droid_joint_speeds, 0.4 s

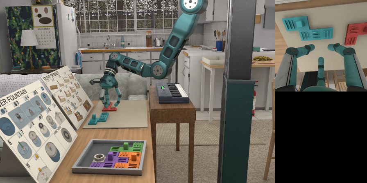R joints 14 21 86 39 -98 108, 508 -40 884, -2 0 -100, -39 -92 1, 44, tips 0 -30 153, 26 15 153, -26 15 153. Torso joints 743. Base. Camera 57 1227 1264, 22 -95 -23, -97 -22 -2

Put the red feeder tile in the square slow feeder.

[0.43, 0.51, -0.87, -0.02, 0.44, -0.07, 0.70, 0.000, 0.000, 0.000, 0.000, 0.000, 0.000, 0.000, 0.000, 0.000, 0.000, 0.000, 0.000, 0.000]
